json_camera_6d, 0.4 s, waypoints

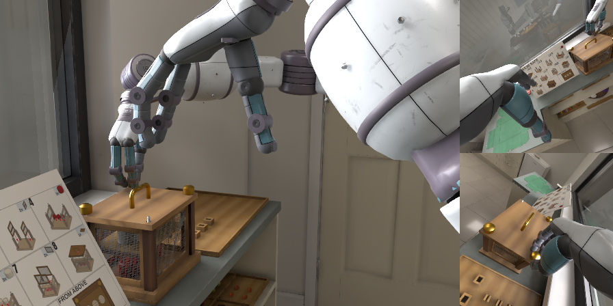R -224 57 1314, 1 96 27, -30 27 -92, 17, tips 20 38 153, 35 76 155, 9 76 154. L -26 -21 678, 0 98 22, 94 8 -32, 119, tips 21 14 152, 30 -130 154, 6 -130 154. Base. Camera 543, 0 -97 -23
{"right": {"position": [-0.224, 0.057, 1.314], "rotation": [0.954, 0.070, -0.292, -0.300, 0.266, -0.916], "gripper": 0.017, "thumb": [0.020, 0.038, 0.153], "index": [0.035, 0.076, 0.155], "middle": [0.009, 0.076, 0.154]}, "left": {"position": [-0.026, -0.021, 0.678], "rotation": [0.330, -0.207, 0.921, 0.944, 0.075, -0.321], "gripper": 0.119, "thumb": [0.021, 0.014, 0.152], "index": [0.030, -0.130, 0.154], "middle": [0.006, -0.130, 0.154]}, "base": [0.000, 0.000, 0.000]}

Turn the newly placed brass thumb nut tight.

{"right": {"position": [-0.223, 0.057, 1.313], "rotation": [0.609, 0.184, -0.772, -0.793, 0.172, -0.585], "gripper": 0.002, "thumb": [0.022, 0.047, 0.151], "index": [0.033, 0.069, 0.153], "middle": [0.008, 0.072, 0.153]}, "left": {"position": [-0.026, -0.021, 0.678], "rotation": [0.329, -0.206, 0.921, 0.944, 0.075, -0.321], "gripper": 0.119, "thumb": [0.021, 0.014, 0.152], "index": [0.030, -0.130, 0.154], "middle": [0.006, -0.130, 0.154]}, "base": [0.000, 0.000, 0.000]}
